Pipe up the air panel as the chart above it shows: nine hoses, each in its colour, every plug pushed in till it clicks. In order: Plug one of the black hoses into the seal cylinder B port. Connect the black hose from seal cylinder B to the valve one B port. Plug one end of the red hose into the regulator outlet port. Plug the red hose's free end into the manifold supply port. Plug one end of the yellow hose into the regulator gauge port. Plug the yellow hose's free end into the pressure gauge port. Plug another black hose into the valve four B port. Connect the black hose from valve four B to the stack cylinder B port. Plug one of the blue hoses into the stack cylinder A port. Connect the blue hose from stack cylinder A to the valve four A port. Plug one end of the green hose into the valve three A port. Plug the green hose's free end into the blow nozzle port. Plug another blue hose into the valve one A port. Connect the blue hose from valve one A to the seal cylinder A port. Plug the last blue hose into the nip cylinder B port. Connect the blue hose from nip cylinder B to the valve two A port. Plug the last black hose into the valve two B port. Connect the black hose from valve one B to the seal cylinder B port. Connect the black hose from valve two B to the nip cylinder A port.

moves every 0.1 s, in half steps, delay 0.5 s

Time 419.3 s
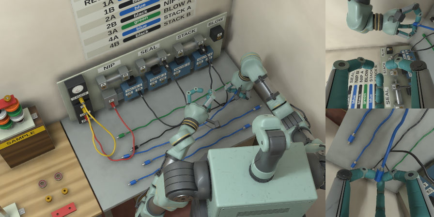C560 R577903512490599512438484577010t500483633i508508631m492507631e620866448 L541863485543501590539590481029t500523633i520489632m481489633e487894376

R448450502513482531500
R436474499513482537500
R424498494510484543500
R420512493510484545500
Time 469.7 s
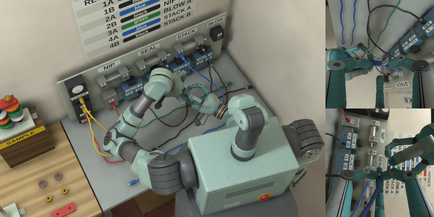C560 R522878496418491557528408526005t500488633i509506633m493504633e620896414 L514872493528586543404524516042t500529633i525484633m475486633e458865430

R611490564471522529500 L498524499505454474500e545558450
R609504565473522530500e510498503 L496524499506454472500
R607520571477522531500e525494513 L494520498506456472500
R603534572479520532500e543490524 L491516495507458469500
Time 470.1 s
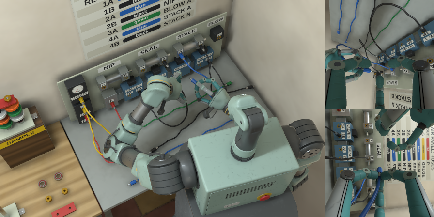C560 R535874503425490565541416534005t500487633i509506633m493504633e621897411 L512873492529581551407536497042t500529633i525485633m475486633e458869425

R590546573481518530500 L485510494505462466500
R574558570480518528500 L479504492506466464500
R550572568479516525500 L475498491504468462500
R528584566475516522500 L472494490505468460500
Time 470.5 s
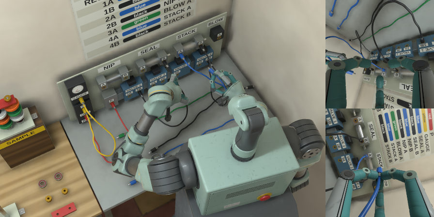C560 R553873514435490575559430541005t500487633i509506633m493504633e622897409 L512877493526575560417549475042t500529633i525485633m475486633e465879417

R502596561474514518500 L470494490505468458500
R482604557471512515500 L470494490505468458500
R464608548473510513500 L472494488505468458500
R449606542475508510500 L472494488505470458500e535524447
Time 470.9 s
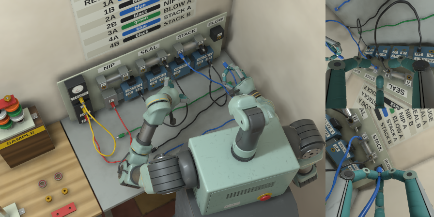C560 R568881526445489583573446542005t500487633i509506633m493504633e630894413 L510879493526568568434564461042t500529633i525485633m475486633e471886408

R437602532481506507500 L471496486507470458500e540524445
R429592526484504504500 L469498485509470459500
R426578521 L466498482513468460500
R428564522 L464500480517468461500
